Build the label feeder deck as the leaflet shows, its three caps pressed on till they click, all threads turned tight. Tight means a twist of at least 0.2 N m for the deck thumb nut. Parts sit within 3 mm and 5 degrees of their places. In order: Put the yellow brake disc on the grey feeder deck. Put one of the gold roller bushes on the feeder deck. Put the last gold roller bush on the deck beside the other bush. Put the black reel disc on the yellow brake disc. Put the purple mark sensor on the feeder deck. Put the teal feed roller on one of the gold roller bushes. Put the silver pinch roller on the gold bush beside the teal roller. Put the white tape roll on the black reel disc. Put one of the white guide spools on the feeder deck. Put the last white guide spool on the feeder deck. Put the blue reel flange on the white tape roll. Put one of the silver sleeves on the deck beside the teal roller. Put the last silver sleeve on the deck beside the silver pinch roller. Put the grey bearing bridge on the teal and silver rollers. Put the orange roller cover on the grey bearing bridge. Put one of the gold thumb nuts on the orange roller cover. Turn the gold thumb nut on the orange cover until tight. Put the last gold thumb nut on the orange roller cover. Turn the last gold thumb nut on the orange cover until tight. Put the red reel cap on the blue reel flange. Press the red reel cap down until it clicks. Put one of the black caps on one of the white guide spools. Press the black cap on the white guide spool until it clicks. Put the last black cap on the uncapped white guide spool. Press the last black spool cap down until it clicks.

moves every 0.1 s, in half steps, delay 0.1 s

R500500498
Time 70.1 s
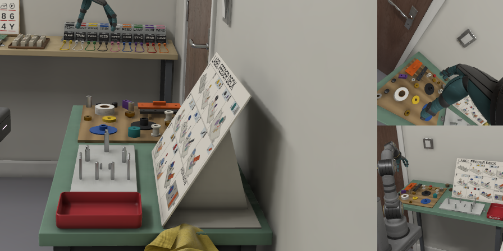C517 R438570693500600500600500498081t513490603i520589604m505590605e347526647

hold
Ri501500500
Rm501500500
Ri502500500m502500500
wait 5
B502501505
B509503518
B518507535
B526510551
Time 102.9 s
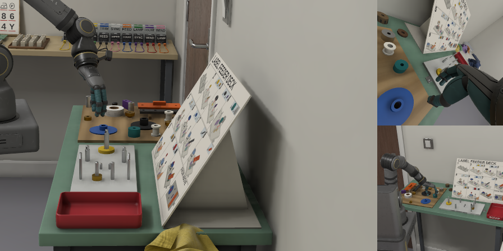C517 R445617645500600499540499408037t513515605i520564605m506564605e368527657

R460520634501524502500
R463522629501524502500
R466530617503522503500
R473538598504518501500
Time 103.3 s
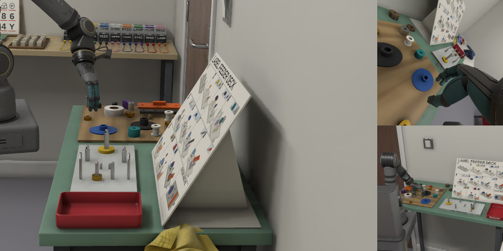C517 R440619664501600499528499404037t513515605i520564605m506564605e373526663

R480546569504512501500
R488544540502508500500
R496532518
hold
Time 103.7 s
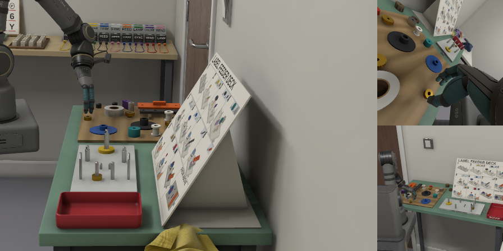C517 R435627680500600500519500402037t513515605i520564605m506564605e379527673

hold
hold
R502506499t499502500i500498500m500499500
R502514500t499506500i500495500m500495500
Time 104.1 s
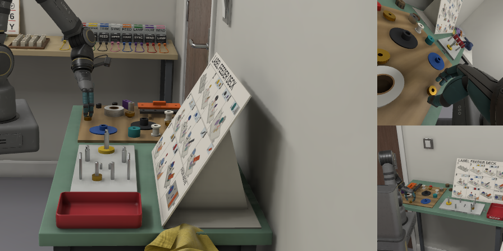C517 R434629681500600500518500402037t513515605i520564605m506564605e381528674

R500518500i500494500
R500518500t500506499i500494500m500495500
R500514498t500506499i500494500m500495500
R502510499t500505500i500494500m500495500
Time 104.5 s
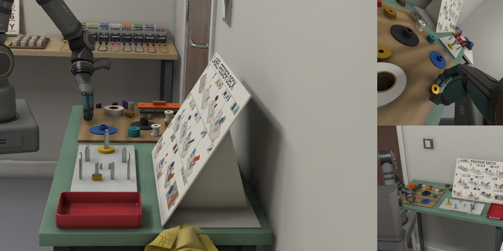C517 R434632681500600500518500402025t513521605i520558606m506559605e382528676

R502506499t500504500i500494500m500495500
Rt500503500i500494500m500495500
Rt500499500i499499500m500495500
Rt501504499i499497499m500499499
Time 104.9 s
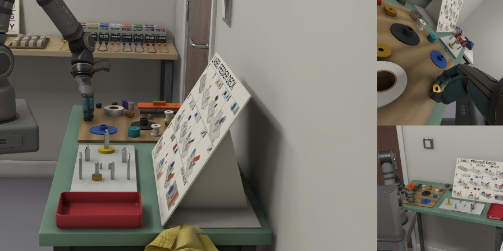C517 R434632681500600500518500402017t512524605i521553606m506553606e383528677

Rt501509498i499496499m500498499
Rt501513496i499494498m499497498
hold
R502498500t501512497i499493498m499495498
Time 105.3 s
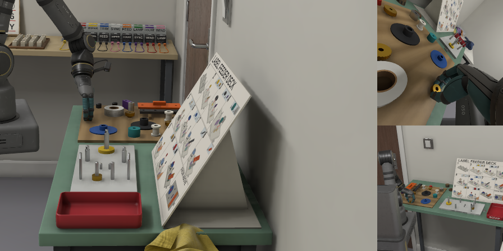C517 R434633681500600500518500402015t512525604i520552606m505553605e383528677

R500478498t501511497m500494498
R502458490
R510440467t501507498i499495498m500496498
R517438438
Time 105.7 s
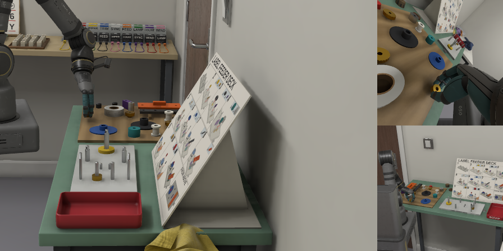C517 R435629681500600500518500402014t512525604i520552606m505553605e381528675

R526448409
R531462388t501509498i499496499m500497499
R533474376
R534480372t501510498i499495499m500496499
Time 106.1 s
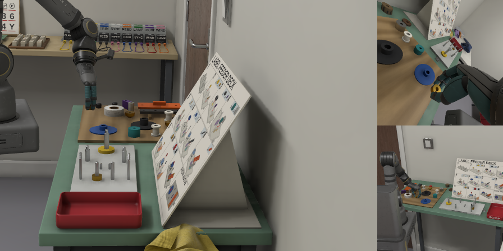C517 R439620666500600501518501402015t512525604i520552605m505553605e375526665

R535482371t501511497
R535482369i499494498m500495498
R536482367t501511497
R536482367
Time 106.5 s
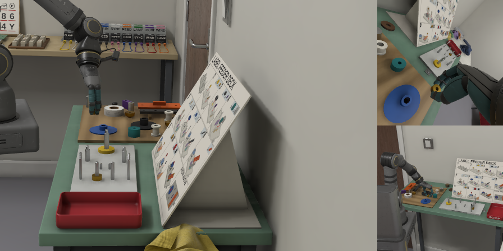C517 R444617644500600501518501402015t512525604i520552606m505553605e372526661

R535482369
R537482369
R537482369
R538480367
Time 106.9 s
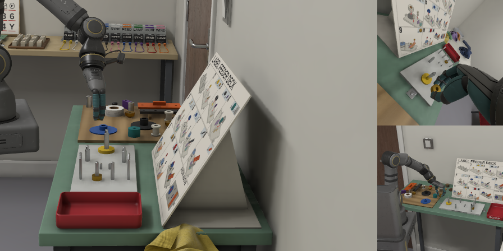C517 R450614622500600501518501402015t512525604i520551605m505553605e376527662

R538480367e582516519
R538480367
R537482369
R537482369
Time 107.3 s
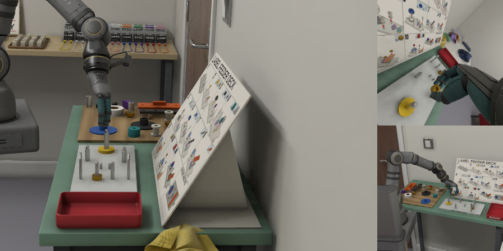C517 R456611600500600501518501402015t512525604i520551605m505553605e389529665

R537486371
R536490375
R533504388
R528518406
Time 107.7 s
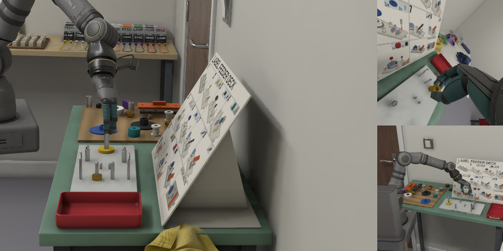C517 R461608579500600500518501402015t512525604i520551605m505553605e402535659

R521538437
R513550464
R507556487
R503552497t500508498i499496499m500496499
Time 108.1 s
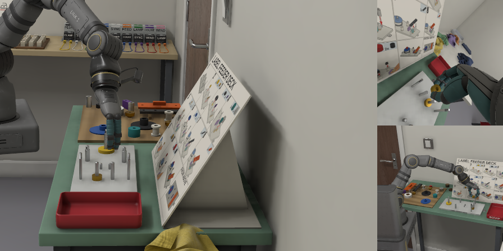C517 R465614568500600500518500402015t512525604i520551605m505553605e410541651

R502536500
hold
hold
hold
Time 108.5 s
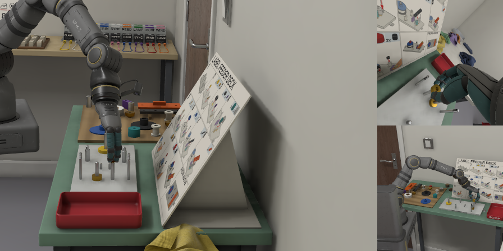C517 R465620568500600500518500402015t512525604i520552606m505553605e413544650

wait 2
R502502500
R502506500
R502512500
R500516500
R500522500
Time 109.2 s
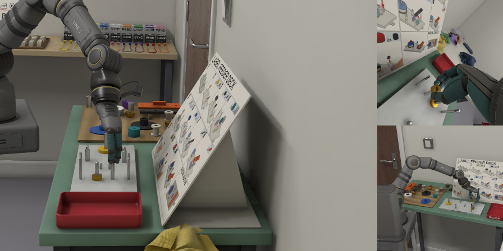C517 R465621568500600500518500402015t512525604i520552606m505553605e413544650

R500532500
R500542500
R500546502
R500542502
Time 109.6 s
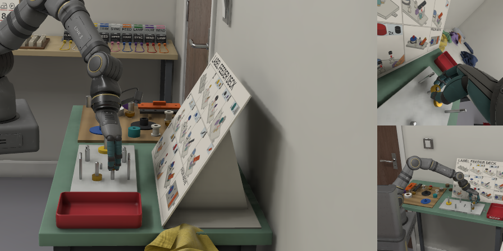C517 R465625568500600500518500402015t512525604i520552606m505553605e415546650

R501528502
R502514500
hold
hold
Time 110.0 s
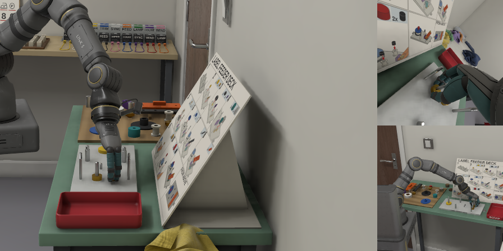C517 R465632568500600500518500402015t512525604i520552606m505553605e417548649

Rt501507498
Rt500502500i500499500m500499500
R500500500500500502500t500499500i500501500m500501500
Rt500499500i500502500m500502500
Rt500498500i500502500m500502500
Rt500498500i500503500m500503500
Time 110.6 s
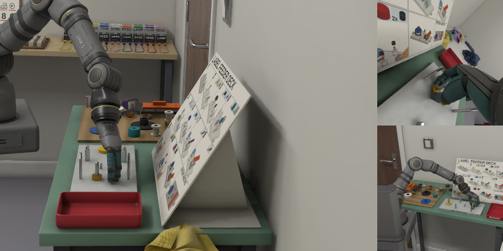C517 R465632568500600500518500402018t511524605i520553606m505554606e417548649

Rt500494500i500508500m500505500
Rt501487500i500514500m500510500
Rt501487499i500515499
Rt502489499i500512499
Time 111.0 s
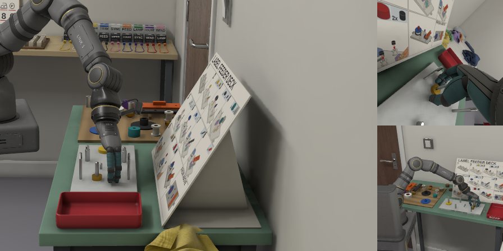C517 R465632568500600500518500402034t512516605i520563606m506562605e417548649

R502500500t501498500i500505499m500503500
Rt500502500i500498500m500503500
R502496500t500504501i500495501
R500478500
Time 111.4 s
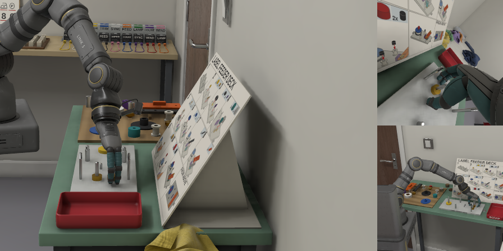C517 R465632568500600500518500402044t513511604i520569605m505566605e417548650

R500456500
R500430500t500501500i500499500m500499500
R501416502
R501410513
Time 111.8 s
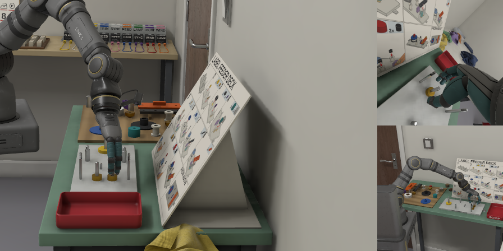C517 R465624568500600500518500402040t513513605i520566606m506567605e415546650

R503416530500498500500m500499500
R508440562500496500500
R511466591500492500500
R514492616500492500500
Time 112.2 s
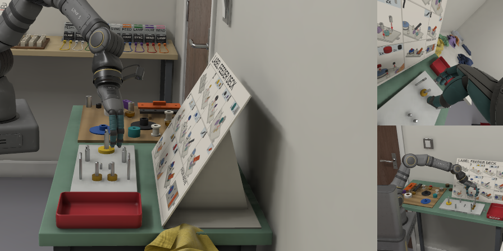C517 R465612572500600500519500402040t513514605i520565606m505566605e409540654

R513506628502490500500
R513512635502490500500
R515514635502490500500
R515516635500490502500
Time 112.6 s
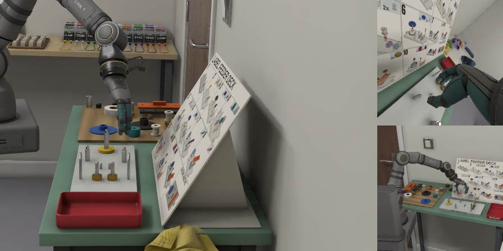C517 R468612595500600500525500403039t513514605i520565606m505565605e403535664

R515516635500490502500
R515516635500490500500
R515516635502490500500e469490526
R515516635502490500500
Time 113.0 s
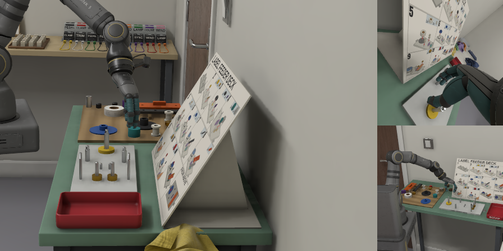C517 R470614618500600500530499405039t513514605i520565606m505565605e397532672

R515516635502490500500
R515514635500490500500
R515514635500490500500
R513516635500490502500
